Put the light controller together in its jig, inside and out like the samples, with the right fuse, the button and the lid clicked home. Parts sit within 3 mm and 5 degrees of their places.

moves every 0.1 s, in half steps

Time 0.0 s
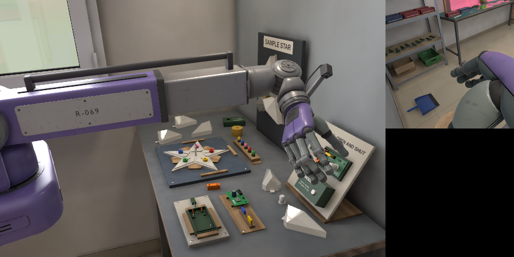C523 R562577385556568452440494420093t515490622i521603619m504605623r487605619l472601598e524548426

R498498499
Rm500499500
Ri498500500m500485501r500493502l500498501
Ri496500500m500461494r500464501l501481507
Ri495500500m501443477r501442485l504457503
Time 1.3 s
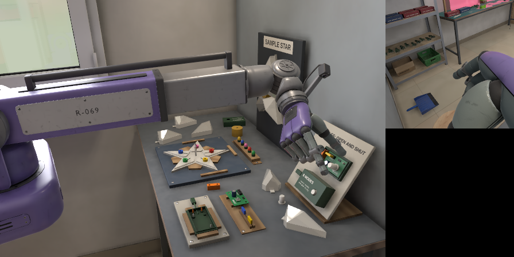C523 R561577388556568453440494420065t515490622i516603619m507537587r491532579l481532572e523548429

Rl501500499 B505544501
B506554501
B507559501
B507558501
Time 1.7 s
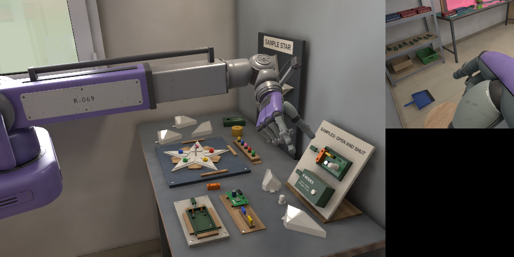C523 R552577410556568453441493420065t515490622i516603619m507536587r491532579l481532571e515548449

B507554501
B505545501
B503532501
B502516500
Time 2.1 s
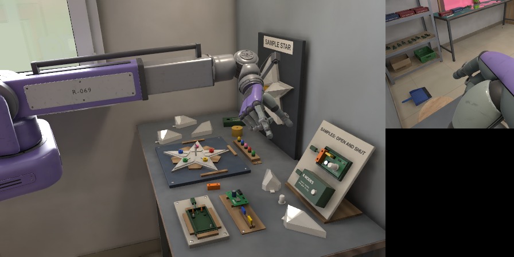C523 R545577427556568453441493420065t515490622i516603619m507536587r491532579l481532571e507548467

hold
hold
B500501500
B500503500
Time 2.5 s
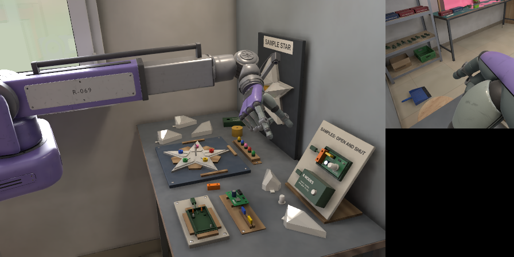C523 R545577427556568453441493420065t515490622i516603619m507536587r491532579l481532571e507548468

B500505500
B500505500
B501506500
B501506500
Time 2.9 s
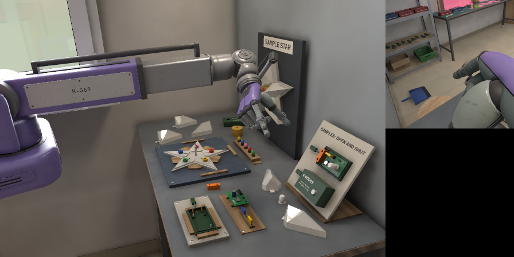C523 R545577429556568453441493420065t515490622i516603619m507536587r491532579l481532571e506548470

B501507500
B501508500
B501509500
B501509501
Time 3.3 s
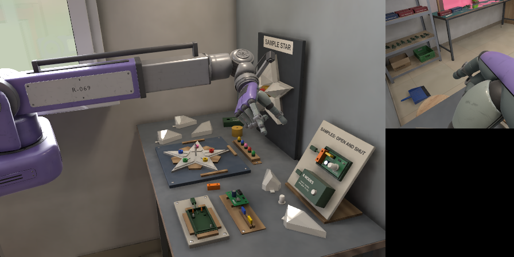C523 R543577432556568453441493420065t515490622i516603619m507536587r491532579l481532571e505548473

B501510501
B501510500
B501510500
B501511500
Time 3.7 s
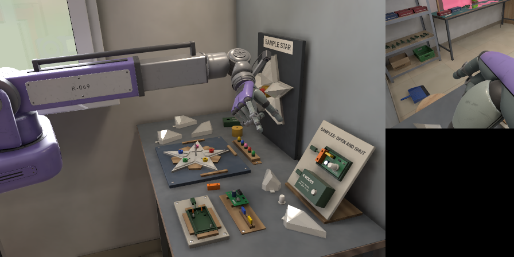C523 R542577436556568453441493420065t515490622i516603619m507536587r491532579l481532571e503548477

B501511500
B502511500
B502511500
B501511500
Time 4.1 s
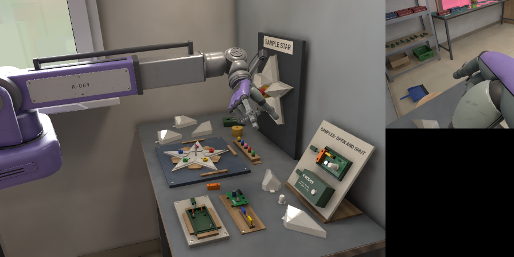C523 R540577440556568453441493420065t515490622i516603619m507536587r491532579l481532571e502548482

B501511500
B501511501
B501511501
B501510500
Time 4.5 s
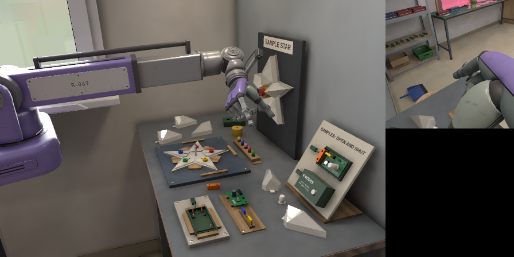C523 R538577445557568453441493420065t515490622i516603619m507536587r491532579l481532571e500548486

B501509500
B501509500
B501508500
B501508500
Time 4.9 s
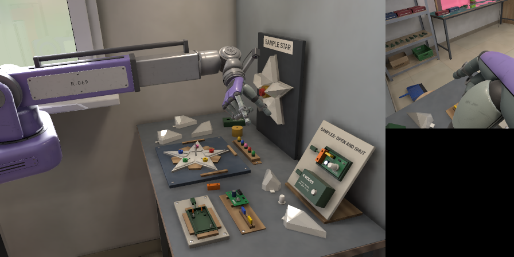C523 R537577448557568453441493420065t515490622i516603619m507536587r491532579l481532571e498548490

B501507500
B501506500
B501505500
B501504500
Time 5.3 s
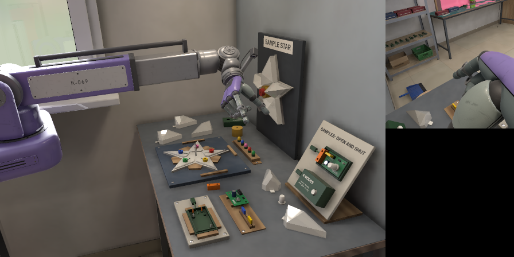C523 R536577451557568453441493420065t515490622i516603619m507536587r491532579l481532571e497548492

B500503500
B500502500
B500502500
hold
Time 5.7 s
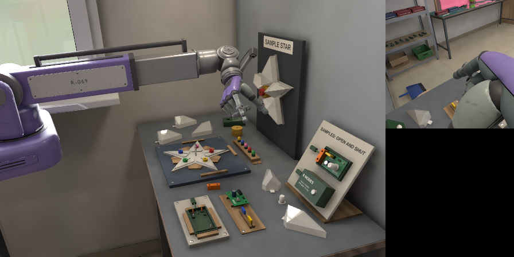C523 R535577452557568453441493420065t515490622i516603619m507536587r491532579l481532571e497548493

hold
hold
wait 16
R498488499e500490500
R498472499e500474500
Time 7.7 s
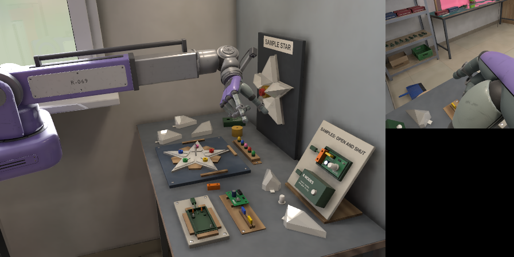C523 R535576452557568453441493420065t515490622i516603619m507536587r491532579l481532571e497548493

R498456499e500458500
R498446499e500448500
R498444499e500446500
R498448499e500450500
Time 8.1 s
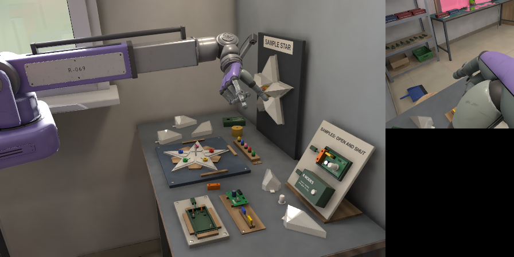C523 R535566452557568453441493420065t515490622i516603619m507536587r491532579l481532571e497538493

R499454497e500454500
R499452497e500454500
R498454499e500456500
R498466499e500466500
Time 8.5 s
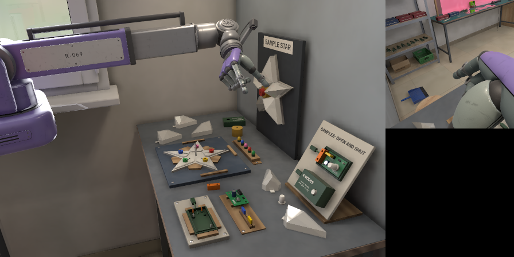C523 R535558452557568453441493420065t515490622i516603619m507536587r491532579l481532571e497528493

R500482500
hold
hold
hold
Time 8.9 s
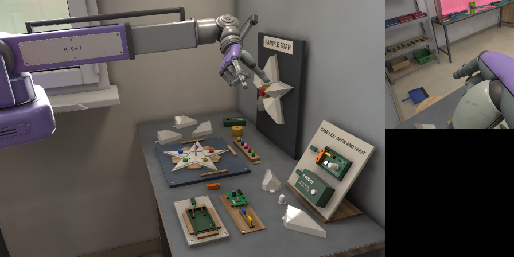C523 R535555452557568453441493420065t515490622i516603619m507536587r491532579l481532571e497526493

hold
R513512480500492496500t500502500i500499500
R529528459500484491500t500505500i499496501
R546542436501472485500t500508500i499493502
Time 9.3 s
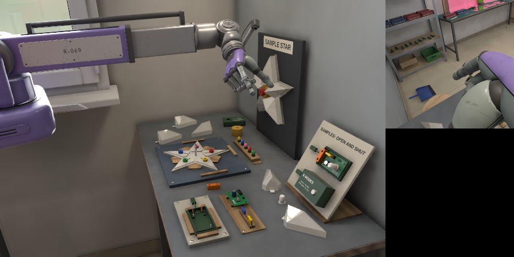C523 R540559447562565457447496415060t515494622i515601619m507536587r491532579l481532571e497529490

R554548425501464480500t500510500i500491503
R556554417498458478500t500511500
R552554417496454478500t500511500i500493502
R541548424493450478500t500511500i500492501
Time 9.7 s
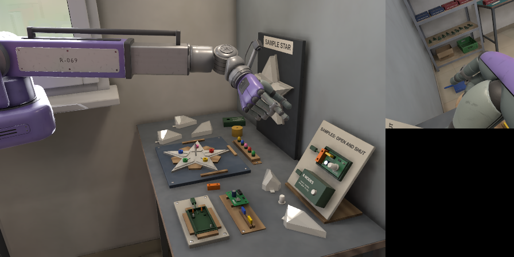C523 R552569431581555478473500404042t515507622i515591622m507536587r491532579l481532571e493541471

R529544434493446480500t500509500i500490501
R514542449491446484500t500507500i500490501
R501542460489446487500t500505500i500490501
R486546475489446492500t500504500i500489500
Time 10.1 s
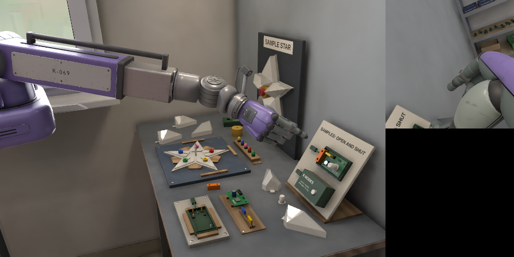C523 R555577423589546503506495400028t515515622i516580623m507536587r491532579l481532571e483554451

R475550487488444496500t500504500i500491500
R462556500490444501500t500506500
R451558507490446506500t500507500i500494500
R437564516491446509500t500507500i500494500
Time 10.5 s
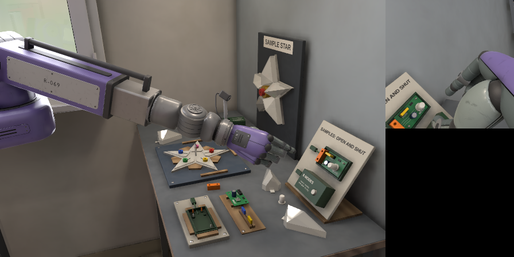C523 R548588423582547532543488410017t515521622i516570623m507536587r491532579l481532571e471564437

R430570521491446513500t500508500
R420576525495450518500t500504500
R418572526496454520500
R413568526496456520500t501507498i501492499m500499498r500499498l501500499
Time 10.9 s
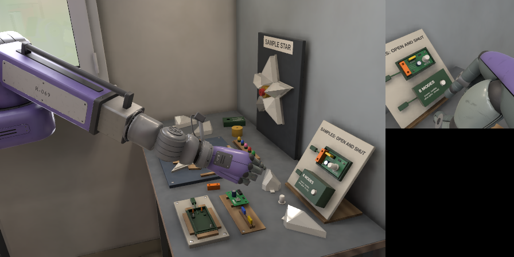C523 R530605430558558557574491434008t515528622i516565623m507536587r491532579l481532571e459571427

R415562523498460521500t500502500i500499500m499500500r500499499l501500500
R429548518499468518500
R448534513500478513500m500500501
R471518507500488509500
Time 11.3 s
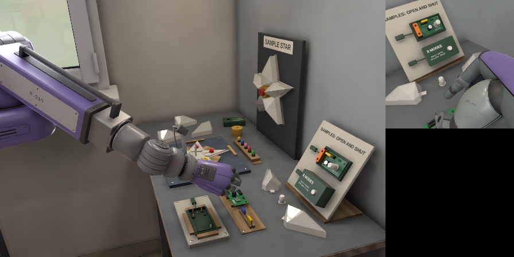C523 R517614433540564566586499449006t515530622i516564623m506536587r491531578l482532571e452574422

hold
hold
hold
R505516507
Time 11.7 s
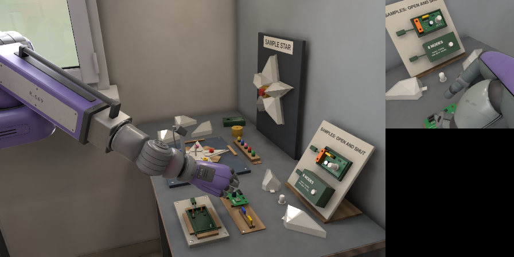C523 R516614434538564567587500450006t515530622i516564623m506536587r491531578l482532571e451574422

R510534515498498499500
R511542517
R510538515499496502500
R507532513499498502500
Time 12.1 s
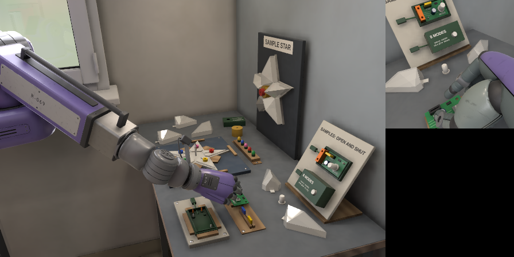C523 R519623437537565567588500452006t515530622i516564623m506536587r491531578l482532571e454581423

R508528511
R506526510
R504524509
R502514505
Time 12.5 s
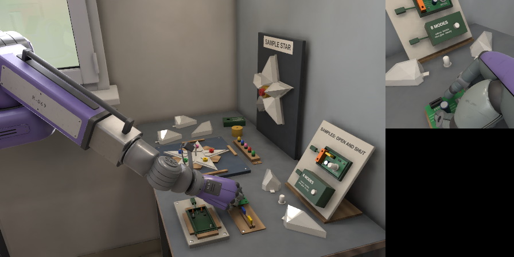C523 R520628439537565567588500452006t515530622i516564623m506536587r491531578l482532571e456586425

hold
R498500499
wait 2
Rt499505500i500497500
Rt500507499i501495499
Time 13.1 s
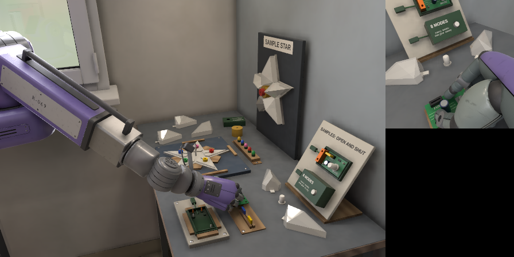C523 R520629439537565567588500452004t515531622i516564622m506536587r491531578l482532571e456586425

hold
Rt500502499i500498500m500500499
Rt500506498i500495499m500499497r500499497l501500498
Rt501507497i501492498m500498496r500499496l502499496
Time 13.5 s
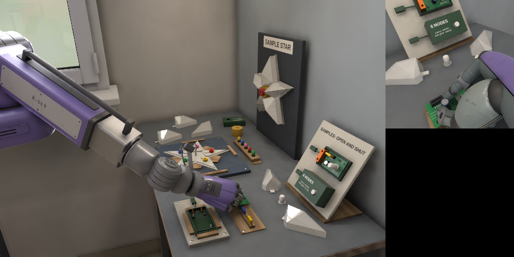C523 R520629439537565567588500452000t515536621i516560622m506535585r491531577l482532569e456586425

Rm500498496r500499496
Rt501508498i501492498m500498496r500499496l502499496
Rm500498496r500499496l502499496
Rm500499496r500499496l501499496
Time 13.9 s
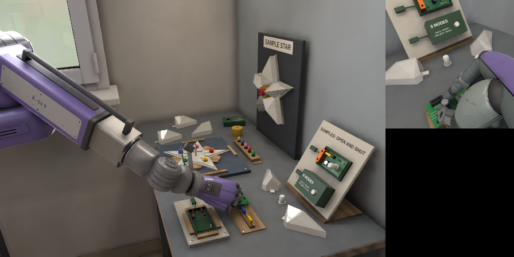C523 R520629439537565567588500452000t515536621i516560622m506533581r492530573l483530565e456586425

Rm500499496r500499496l501500496
R500494500m501499496r500499496l501500497
R497476496m501499496r500499496l501500497
R490458490m500499496r500499496
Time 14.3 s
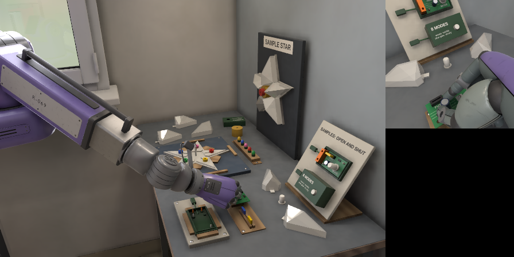C523 R519626438537565567588500452000t515536622i516560622m507532575r492528568l484530559e455585425

R468456467
R444466443503502499500m500500497r500500497l500501499
R430480428503504499500
R425490423
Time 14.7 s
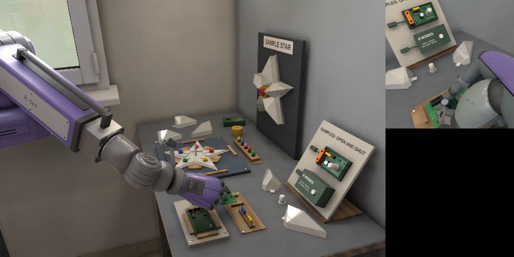C523 R508620427538564567587500450000t515536622i516560622m507532572r492528566l483530558e446579418

R425498423500502500500m500501498r500501497l500501499
R430504428500502500500
R449514447
R470524468501502503500
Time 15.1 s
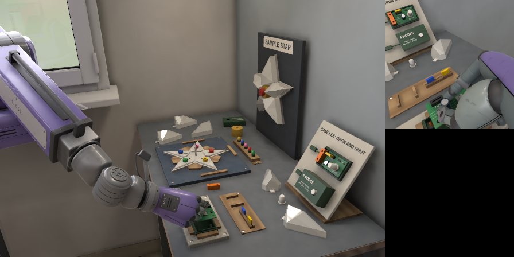C523 R495621414539564566586500449000t515536622i516560622m507533570r492529564l483531556e434579407

R487520486
hold
hold
hold
R500508500500498500500
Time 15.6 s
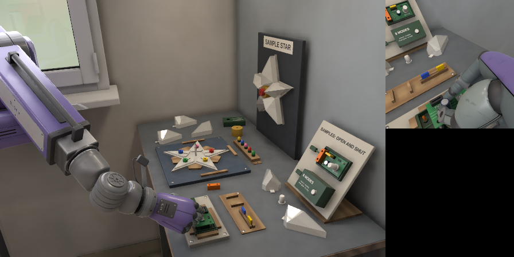C523 R494623413539564566586501448000t515536622i516560622m507533570r492529564l483531556e433581406

R499516502
R499518502
R499516502
R500510500
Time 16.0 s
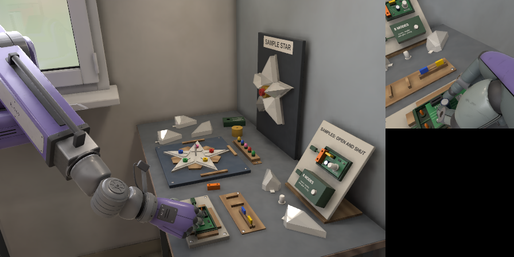C523 R494627413539564567586501449000t515536622i516560622m507533570r492529564l483531556e433584405

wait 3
Rt500504499i500496499
Rt501500500i500499500r500501500
Rt500499500i500501500r500500499
Rr500499500
Rt500499500i500501500r500499500
Rt500498500i500501500m500500501r500500501
Rt500495500i499505501m500500502l500500502
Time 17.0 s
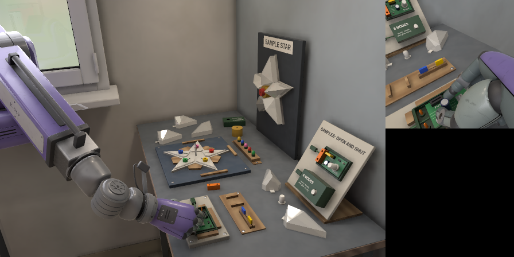C523 R494627413539564567586501449000t515534622i516561622m507533570r492528565l483531556e433584405

Rm500500506r499501506l500499505
Rm500501505l500500509
Rm499502510l500500505
Rr500501503l500502508
